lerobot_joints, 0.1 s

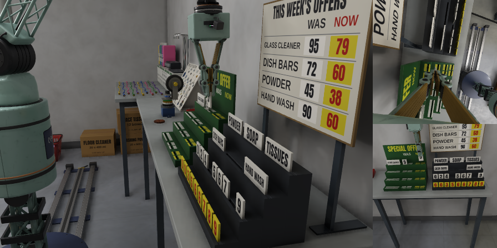R joints 25 32 101 -1 44 -114, 727 -321 1089, 3 -2 -100, -100 0 -3, 4. Torso joints 166. Camera 430 -1290 1245, 21 94 -26, 98 -22 0
{"j1.pos": 24.6, "j2.pos": 32.2, "j3.pos": 101.5, "j4.pos": -0.6, "j5.pos": 44.4, "j6.pos": -113.9, "grip.pos": 2, "t1.pos": 165.8}

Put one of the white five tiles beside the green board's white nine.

{"j1.pos": 20.9, "j2.pos": 31.3, "j3.pos": 101.6, "j4.pos": 0.5, "j5.pos": 45.4, "j6.pos": -111.0, "grip.pos": 0, "t1.pos": 165.8}
